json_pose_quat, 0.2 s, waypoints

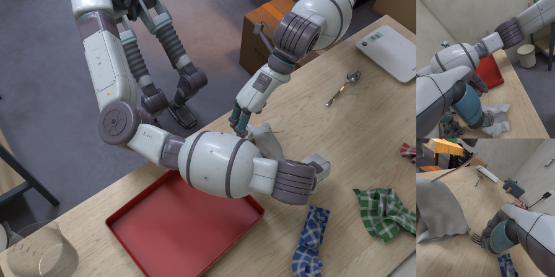R 902 -34 870, 0 1 -100, -4 100 1, 0, tips 20 50 153, 30 59 152, 7 55 149. L 699 -72 983, 1 0 -100, -26 97 0, 59, tips 19 -18 153, 32 -97 155, 5 -98 155. Base. Camera 1069 -467 1790, -41 29 -87, 58 82 0
{"right": {"position": [0.902, -0.034, 0.870], "rotation": [0.002, -0.018, 1.000, 0.003], "gripper": 0.000, "thumb": [0.020, 0.050, 0.153], "index": [0.030, 0.059, 0.152], "middle": [0.007, 0.055, 0.149]}, "left": {"position": [0.699, -0.072, 0.983], "rotation": [0.003, -0.130, 0.991, -0.001], "gripper": 0.059, "thumb": [0.019, -0.018, 0.153], "index": [0.032, -0.097, 0.155], "middle": [0.005, -0.098, 0.155]}, "base": [0.000, 0.000, 0.000]}

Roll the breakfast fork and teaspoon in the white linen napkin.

{"right": {"position": [0.905, -0.037, 0.841], "rotation": [0.001, -0.018, 1.000, 0.001], "thumb": [0.026, 0.084, 0.137], "index": [0.029, 0.043, 0.145], "middle": [0.007, 0.055, 0.150]}, "left": {"position": [0.696, -0.071, 0.957], "rotation": [0.002, -0.130, 0.991, 0.000], "thumb": [0.020, -0.018, 0.153], "index": [0.031, -0.098, 0.155]}}
